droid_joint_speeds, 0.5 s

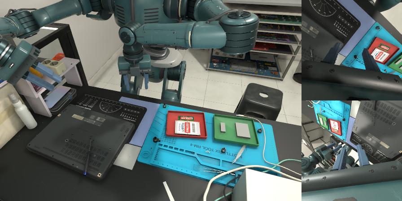R joints 82 29 -64 68 -66 102 12, 505 -108 299, -34 52 -79, 42 -66 -62, 28. L joints 95 29 -99 127 -90 82 -57, 305 63 179, -1 0 -100, -42 91 0, 59. Torso joints 414. Base. Camera 824 327 625, -69 -28 -67, -35 94 -3

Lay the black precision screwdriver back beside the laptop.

[0.00, 0.00, 0.00, 0.00, 0.00, 0.00, 0.00, 0.75, 0.04, 0.02, -0.01, 0.08, 0.02, -0.02, 0.05, 0.46, 0.000, 0.000, 0.000, 0.000]
